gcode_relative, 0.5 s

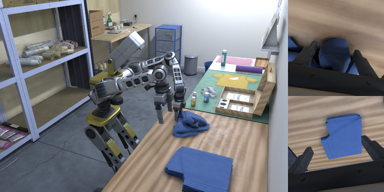R 532 -349 312, 14 0 -99, 0 100 0, 110. L 450 121 32, 0 0 -100, 0 100 0, 82. Base. Camera 879 -1282 893, -40 81 -44, 90 43 -3

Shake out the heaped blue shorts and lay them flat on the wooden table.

T2 G91 G1 X0.7 Y0.6 Z-8.5
